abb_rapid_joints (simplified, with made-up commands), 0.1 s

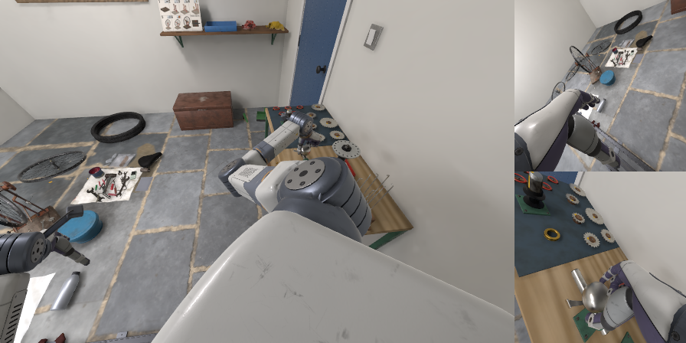R joints 48 17 93 96 -53 -66 4, 191 -745 101, 1 1 -100, -40 -92 -1, 41, tips 15 9 124, 15 85 126, 7 43 73, -9 39 62, -22 39 56. L joints 47 15 -49 91 17 -87 48, 623 50 144, 0 0 -100, -100 0 0, 96, tips 15 12 123, 21 -106 124, 4 -106 125, -13 -107 122, -28 -104 102. Torso joints 773. Base. Head -61 49. Camera 88 -68 662, 32 -58 -75, -88 -48 0
T_ROB_R: MoveAbsJ [48.4,16.8,93.3,96.1,-53.1,-65.9,4.0], v10, fine, tool0;
T_ROB_R: g_MoveTo 40.9;
T_ROB_R: Set_thumb [15.0,8.5,124.4];
T_ROB_R: Set_index [15.0,85.4,125.6];
T_ROB_R: Set_middle [6.5,43.3,72.8];
T_ROB_R: Set_ring [-9.2,38.7,62.0];
T_ROB_R: Set_little [-21.6,38.8,56.1];
T_ROB_L: MoveAbsJ [47.0,14.8,-49.4,91.4,17.2,-87.0,47.8], v10, fine, tool0;
T_ROB_L: g_MoveTo 96.0;
T_ROB_L: Set_thumb [15.0,12.0,123.1];
T_ROB_L: Set_index [21.1,-105.6,124.2];
T_ROB_L: Set_middle [4.0,-106.2,125.3];
T_ROB_L: Set_ring [-12.6,-106.9,121.5];
T_ROB_L: Set_little [-28.2,-104.4,102.2];
Set_torso [773.0];
Set_base [0.0,0.0,0.0];
Set_head [-61.2,48.7];

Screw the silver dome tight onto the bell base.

T_ROB_R: MoveAbsJ [41.6,18.2,94.7,99.5,-30.5,-73.3,-23.8], v300, fine, tool0;
T_ROB_R: g_MoveTo 33.9;
T_ROB_R: Set_thumb [14.5,13.6,124.4];
T_ROB_R: Set_index [15.0,81.5,125.6];
T_ROB_R: Set_middle [6.5,43.3,73.8];
T_ROB_R: Set_ring [-10.2,40.3,66.4];
T_ROB_R: Set_little [-21.4,38.8,59.7];
T_ROB_L: MoveAbsJ [47.0,14.8,-49.4,91.4,17.2,-86.9,47.9], v10, fine, tool0;
Set_base [-0.1,-0.1,0.0];
Set_head [-61.1,48.7];
